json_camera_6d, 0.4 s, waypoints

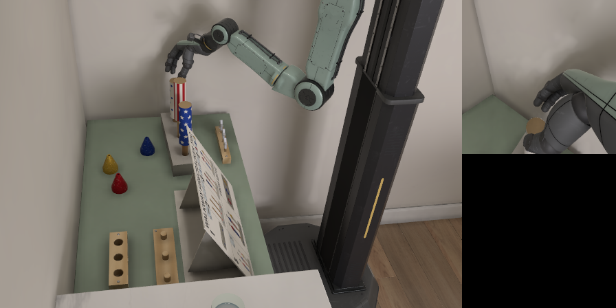R -194 -280 1848, -46 80 38, -43 -58 69, 55, tips 20 19 149, 31 94 150, 8 94 150, -13 49 79. Base. Camera 1195, 5 -78 -63
{"arm": {"position": [-0.194, -0.280, 1.848], "rotation": [-0.773, -0.153, -0.616, -0.434, -0.581, 0.689], "gripper": 0.055, "thumb": [0.020, 0.019, 0.149], "index": [0.031, 0.094, 0.150], "middle": [0.008, 0.094, 0.150], "ring": [-0.013, 0.049, 0.079]}, "base": [0.000, 0.000, 0.000]}

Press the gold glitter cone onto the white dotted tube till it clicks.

{"arm": {"position": [-0.263, -0.278, 1.823], "rotation": [-0.774, -0.151, -0.615, -0.436, -0.578, 0.690], "gripper": 0.057, "thumb": [0.020, 0.018, 0.149], "index": [0.031, 0.094, 0.150], "middle": [0.008, 0.094, 0.150], "ring": [-0.014, 0.049, 0.079]}, "base": [0.000, 0.000, 0.000]}
